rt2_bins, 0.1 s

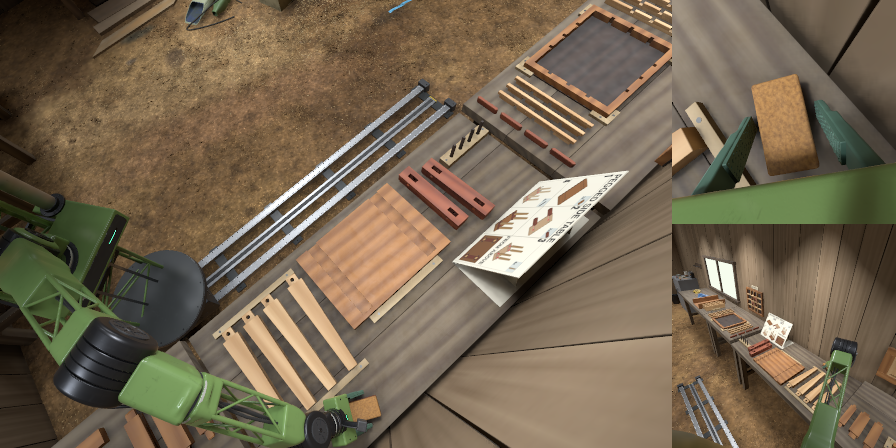R 1123 -180 14, 47 25 -85, 47 -88 0, 76. Base. Camera 1159 -49 1157, -20 33 -92, 96 23 -13

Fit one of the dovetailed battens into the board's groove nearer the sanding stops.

0 127 127 129 128 128 128 68 128 128 128
